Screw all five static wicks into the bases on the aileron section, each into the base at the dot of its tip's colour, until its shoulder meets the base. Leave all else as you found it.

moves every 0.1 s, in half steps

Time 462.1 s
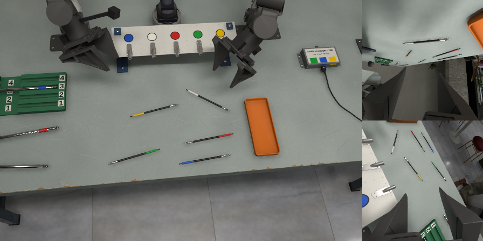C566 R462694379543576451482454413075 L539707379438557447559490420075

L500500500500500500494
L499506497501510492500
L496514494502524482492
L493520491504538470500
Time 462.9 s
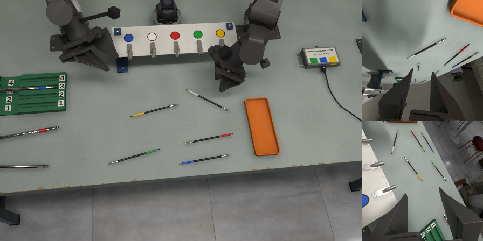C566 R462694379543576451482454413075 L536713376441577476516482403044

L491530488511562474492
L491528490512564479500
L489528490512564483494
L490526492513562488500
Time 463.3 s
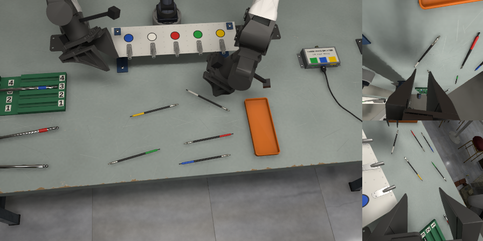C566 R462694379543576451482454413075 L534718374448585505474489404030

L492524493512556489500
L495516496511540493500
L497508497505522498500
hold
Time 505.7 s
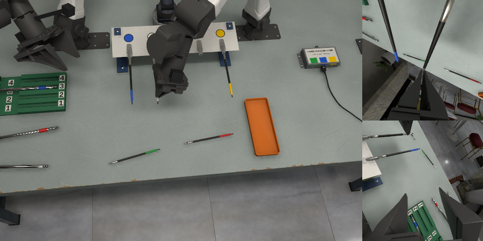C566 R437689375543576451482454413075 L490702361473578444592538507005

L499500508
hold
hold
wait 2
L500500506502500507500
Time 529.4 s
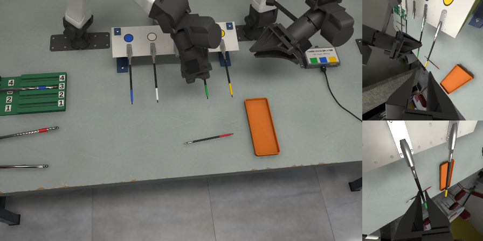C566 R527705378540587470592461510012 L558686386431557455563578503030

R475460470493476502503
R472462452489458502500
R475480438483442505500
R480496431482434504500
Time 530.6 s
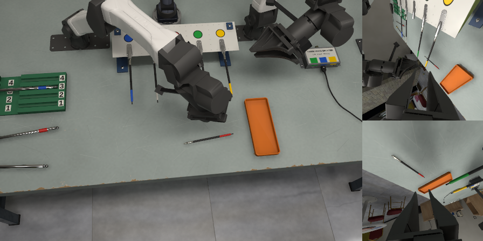C566 R528707346553585500520488597028 L558686386431557455563578503030

R519586471481432506500
R516592478482436504500
R511586481484444503500
R508556490489462502500
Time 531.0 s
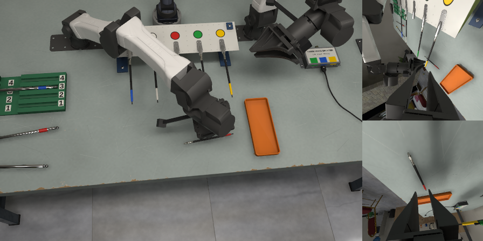C566 R531723342549587511481499598028 L558686386431557455563578503030

R504526495496482501503
hold
hold
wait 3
R515520505500500500494
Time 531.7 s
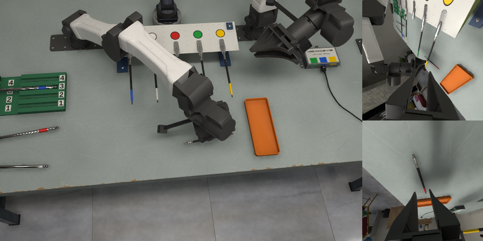C566 R531724341548587512477500597031 L558686386431557455563578503030

R529538508500498500492
R528542505
R518536504
R511528504
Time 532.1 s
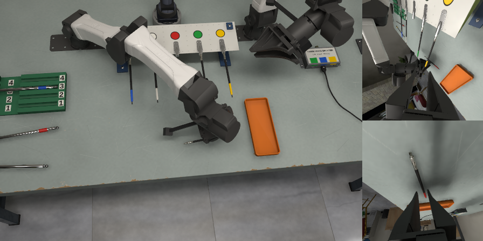C566 R536731342548587512476500597023 L558686386431557455563578503030

R506526502
hold
hold
R501510498
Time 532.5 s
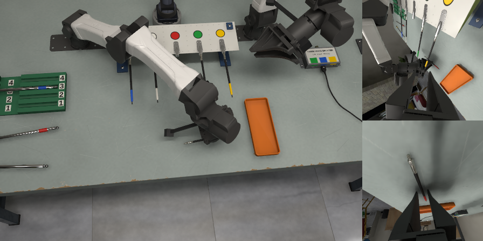C566 R536733343548587512476500597023 L558686386431557455563578503030

R501510498498500499477
hold
hold
hold
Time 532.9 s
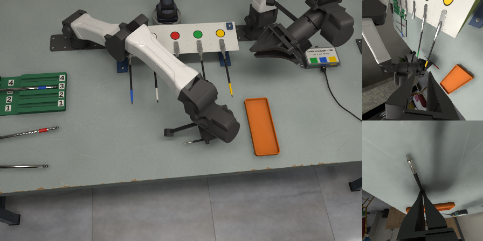C566 R536733343549586512476500597005 L558686386431557455563578503030

hold
hold
R473468505
R444430514500502500500
R431408522506514496500
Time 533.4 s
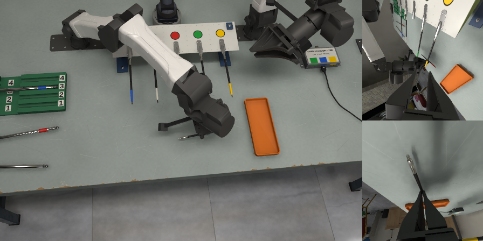C566 R530725344549586511477500597005 L558686386431557455563578503030

R433414521514530490500
R445422525522546486500
R456432529526556481500
R467446529528562480500
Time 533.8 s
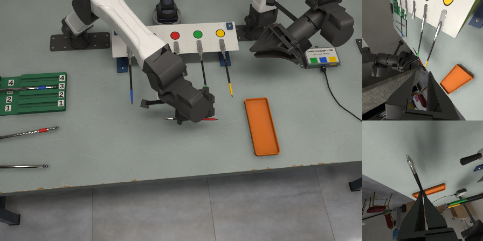C566 R520711349560580506507488599005 L558686386431557455563578503030

R475460529528562480500
R482474528528564480500
R484482528529564478500
R484486528531564479500
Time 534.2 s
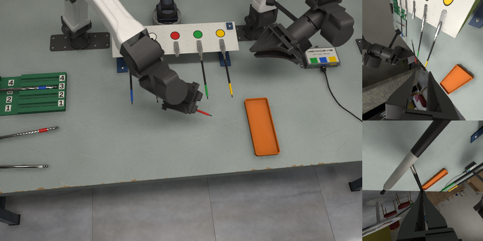C566 R517707354570571493542467584005 L558686386431557455563578503030

R484488526531564479500
R485492524528564480500
R485494524528564480500
R483494524528564480500
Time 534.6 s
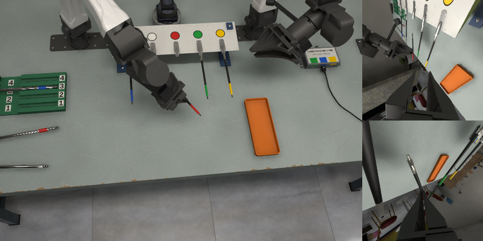C566 R514705359572565476566447553005 L558686386431557455563578503030

R484494526528564480500
R484494528528562480500
R485494531526558481500
R488496534517542487500
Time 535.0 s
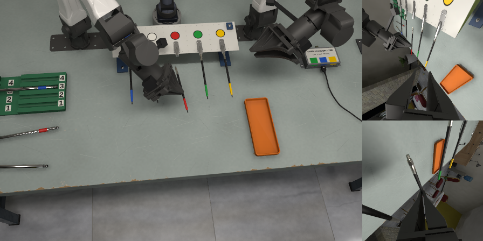C566 R511704364567562460572432515005 L558686386431557455563578503030

R490498535509524493500
R494500523503510497500
hold
R501498503501502498500
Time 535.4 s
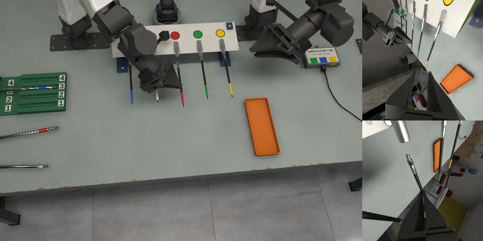C566 R510704368566562457571431509005 L558686386431557455563578503030

hold
hold
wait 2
R501498504
R499498508500502500500
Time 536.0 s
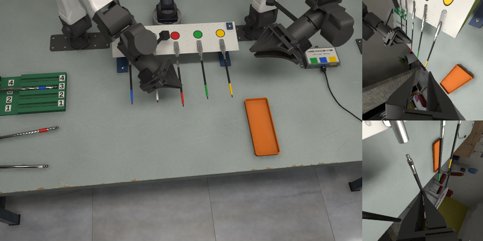C566 R510704369566562457571430508005 L558686386431557455563578503030

R500498511
R500500511
R499500510
R499500508
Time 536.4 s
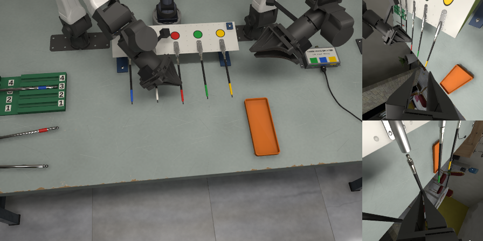C566 R510704371565562457571430508005 L558686386431557455563578503030

R499498508
R499498508
R499498508
R499500508
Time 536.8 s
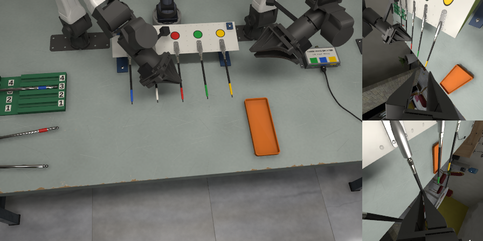C566 R510704372565562457571430508005 L558686386431557455563578503030

hold
hold
hold
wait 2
R501500504498500516500
